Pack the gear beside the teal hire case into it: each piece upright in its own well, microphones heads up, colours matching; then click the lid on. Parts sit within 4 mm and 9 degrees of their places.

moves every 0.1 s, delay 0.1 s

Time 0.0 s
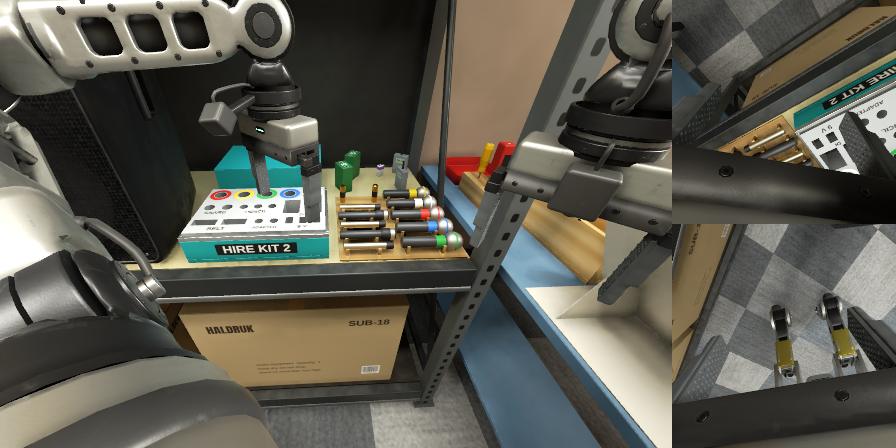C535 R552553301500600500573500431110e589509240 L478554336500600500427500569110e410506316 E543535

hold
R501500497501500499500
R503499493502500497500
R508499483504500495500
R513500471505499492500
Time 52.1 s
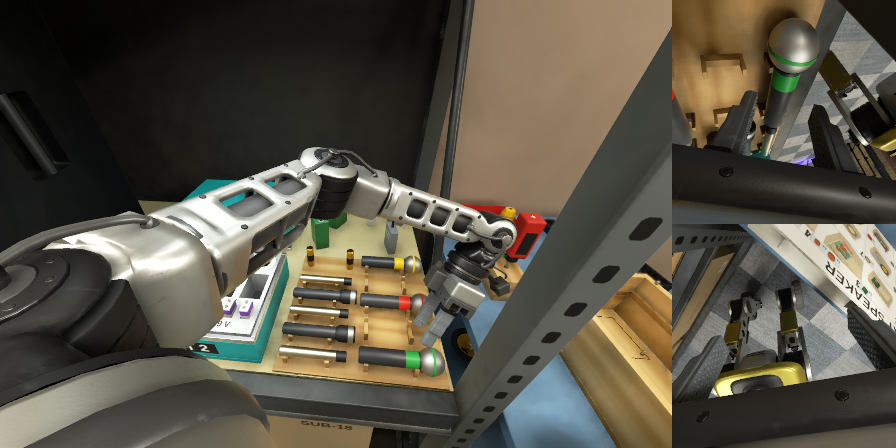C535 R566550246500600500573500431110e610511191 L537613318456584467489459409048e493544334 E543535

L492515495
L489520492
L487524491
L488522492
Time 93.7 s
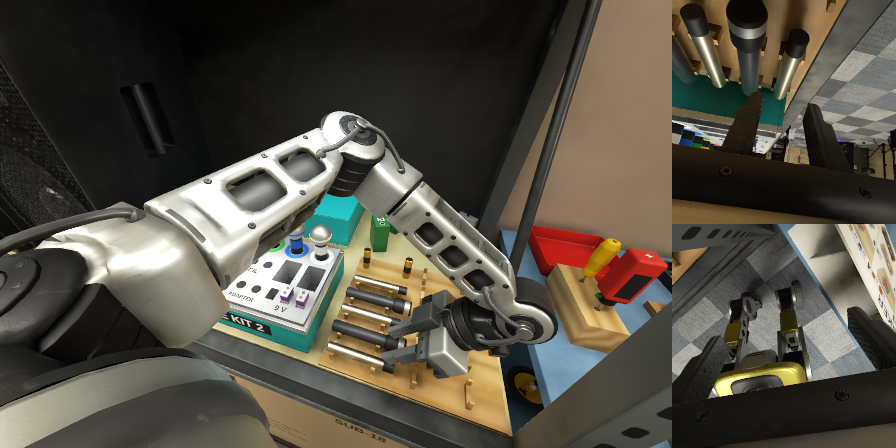C535 R566549246500600500573500431110e610511190 L520611311439576522466500406038e501532330 E543535

hold
L500500500
hold
hold
hold
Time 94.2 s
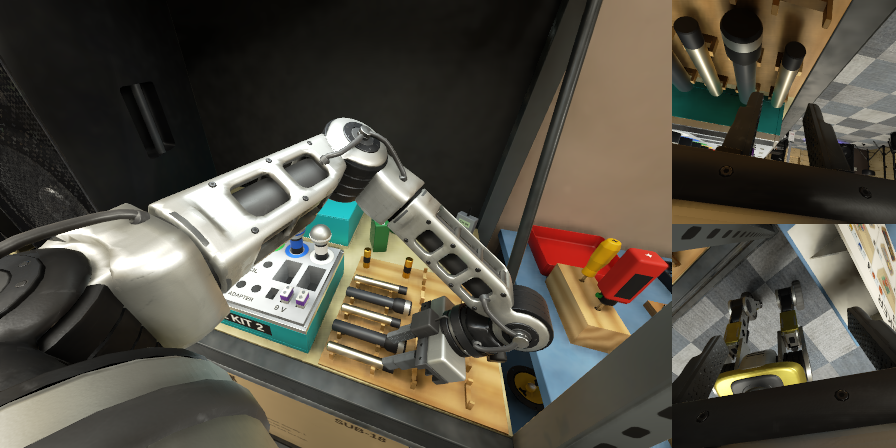C535 R566549246500600500573500431110e610511191 L521613311440577522466500406038e501534330 E543535

hold
L500499500
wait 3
L496507502
L490515504
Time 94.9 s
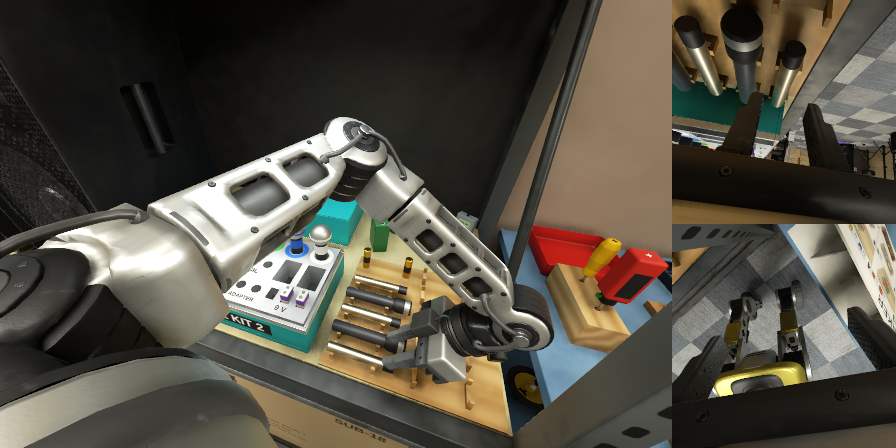C535 R566549246500600500573500431110e610511191 L521613311440577522466500406038e501534330 E543535

L485521505
L484523505
L484522506
L487519505
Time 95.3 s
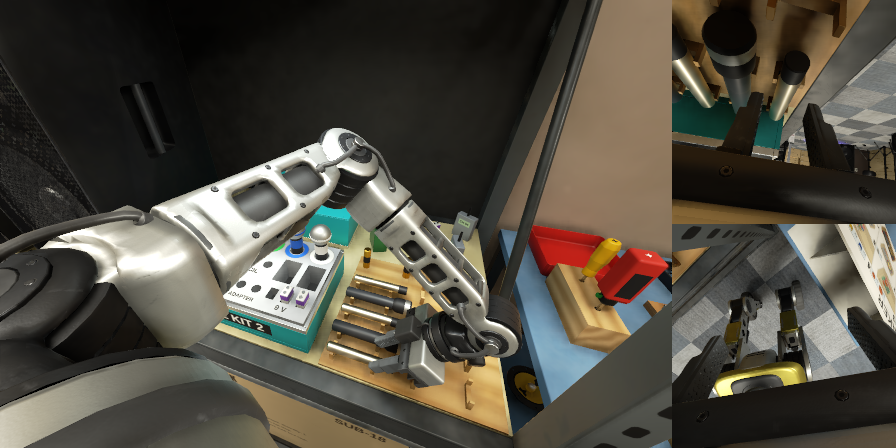C535 R566549246500600500573500431110e610511191 L515622313440577522466500406038e498538332 E543535

L491513503
L495507502
hold
L499501500
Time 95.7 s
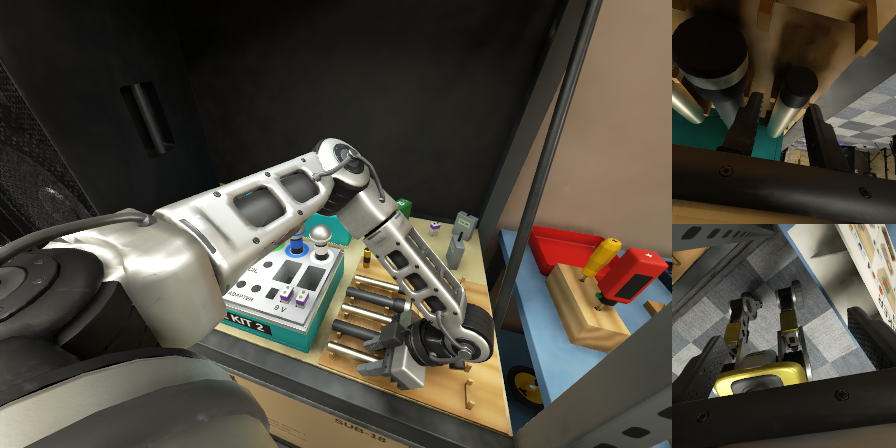C535 R566549246500600500573500431110e610511191 L511628314440577522466500406038e496541333 E543535

L500500500500500500462
hold
hold
hold
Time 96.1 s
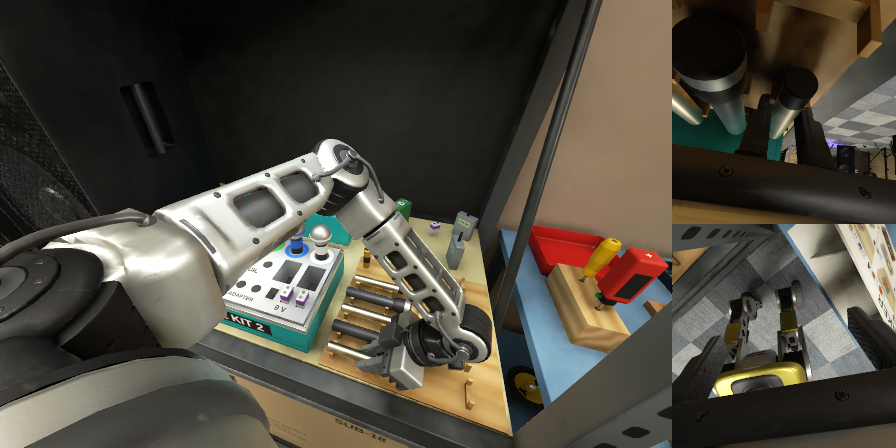C535 R566549246500600500573500431110e610511191 L510628314440577522466500406019e496541333 E543535

L500500500
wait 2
L500497500
L500493500
L501486500499499497500
L501479500498499494500
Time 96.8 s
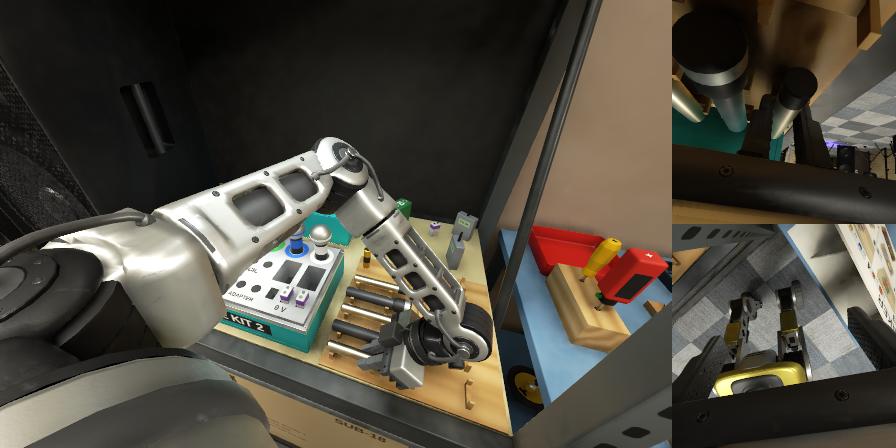C535 R566549246500600500573500431110e610511191 L510626314440577522466500406019e494539334 E543535

L503471502497498489500
L504467505497496485500
L504466509496496483500
L504467512496496483500
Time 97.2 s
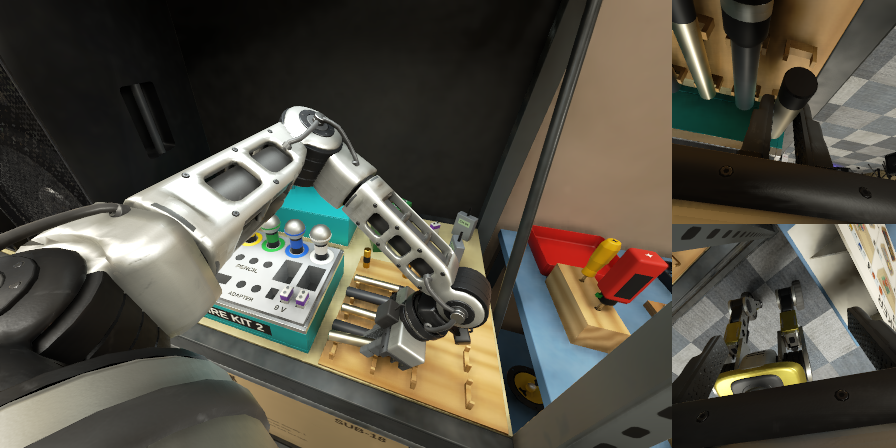C535 R566549246500600500573500431110e610511191 L512613316456588516470502405019e480528340 E543535

L503467516496496483500
L502468519496496484500
L500470522496496483500e448489500
L498472524496496483500
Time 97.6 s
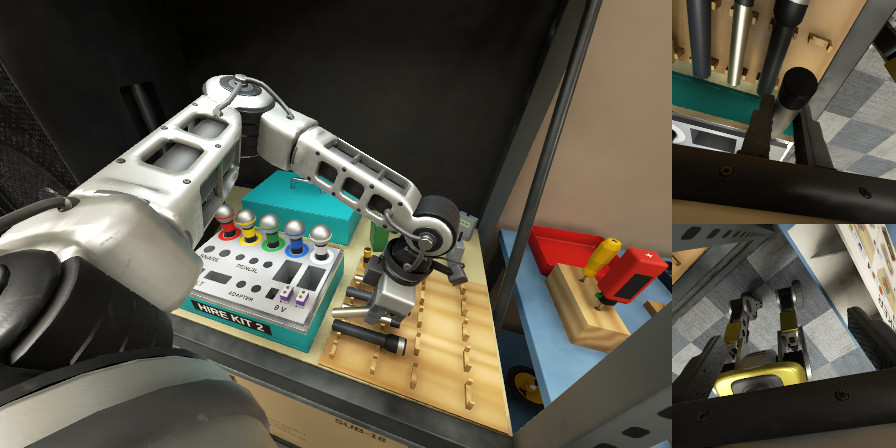C535 R566549246500600500573500431110e610511191 L513600322477597509476503403019e463522342 E543535

L494474527497496483500
L490477530497495483500
L485481531497495483500
L480486531497496483500
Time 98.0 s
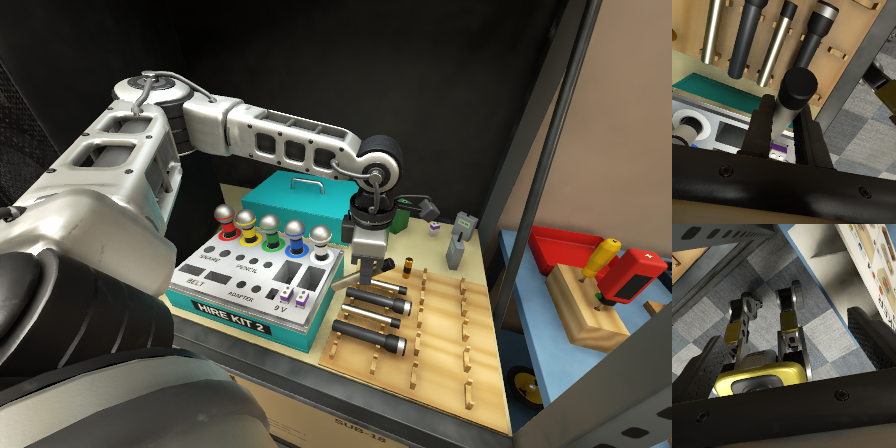C535 R566549246500600500573500431110e610511190 L511589334503600503483503401019e438523339 E543535

L474490529498496483500
L470494527498495483500
L466499525498495483500
L463503522498495483500
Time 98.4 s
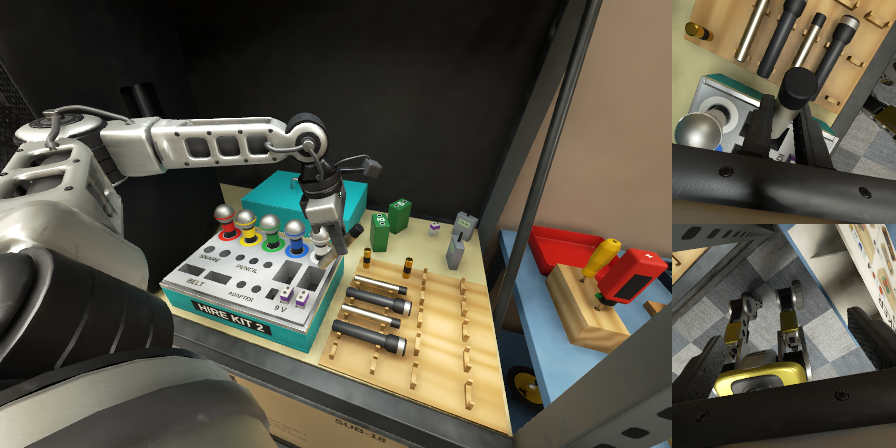C535 R566549246500600500573500431110e610511190 L500584347529596500491503400019e414533328 E543535

L460505519498496483500
L458507516499496483500e469526457
L456509514499495483500e475530456
L456509512499496483500
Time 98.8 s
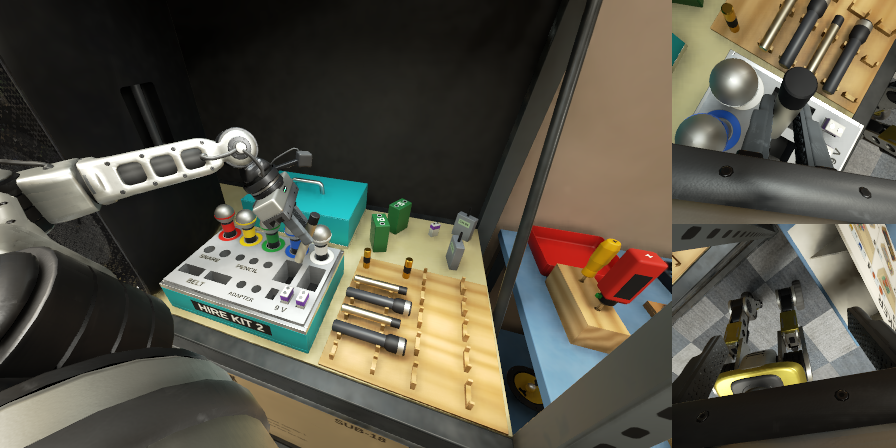C535 R566549246500600500573500431110e610511190 L482586356554584500498501400019e397543310 E543535

L458509509500497484500
L463507507500497486500
L474504505500497490500
L484502504500499494500
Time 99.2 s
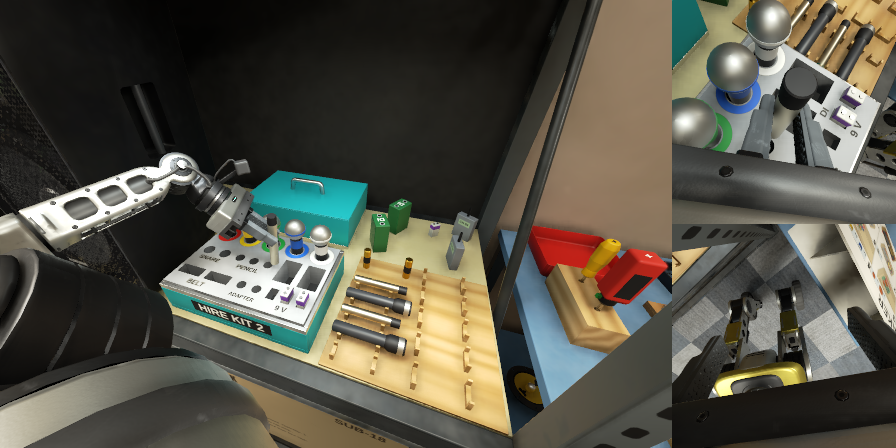C535 R566549246500600500573500431110e610511190 L464590360573568503504500400019e391554294 E543535

L493501502
L498500500
hold
hold
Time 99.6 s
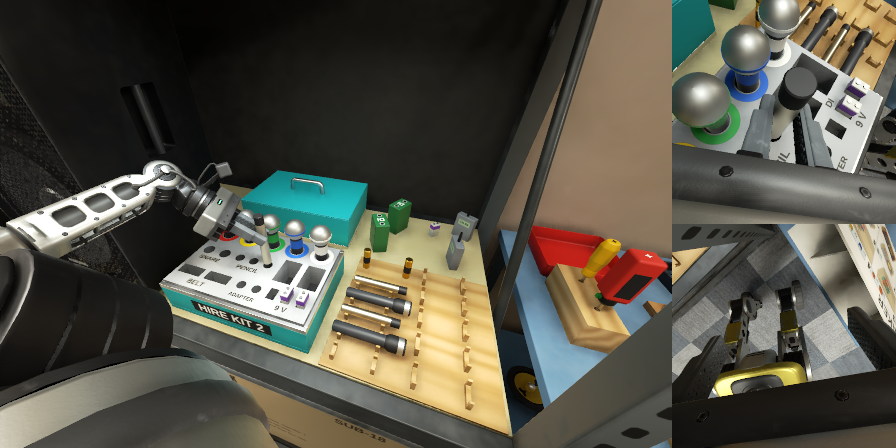C535 R566549246500600500573500431110e610511190 L459590361576565504505500400019e391556292 E543535

L500501500
L500503500500500499500
L500506500
L500510500e501506498
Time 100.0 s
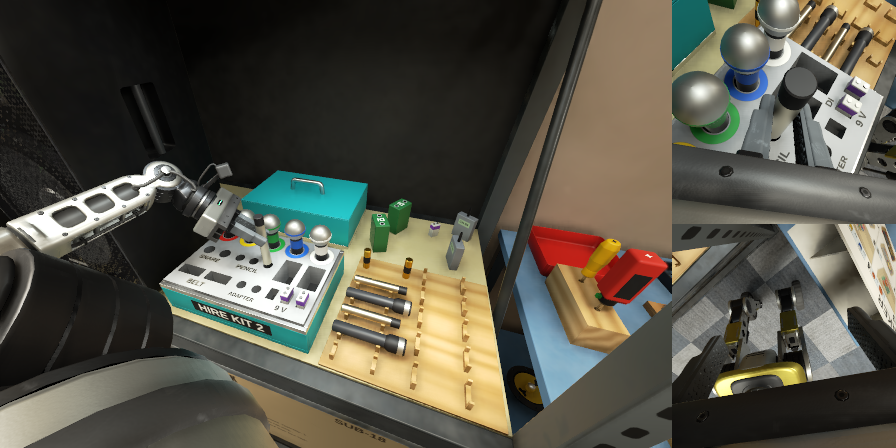C535 R566549246500600500573500431110e610511191 L459591361577564504505500400019e391556292 E543535

L500517500
L500524500
L500527500
L500526500
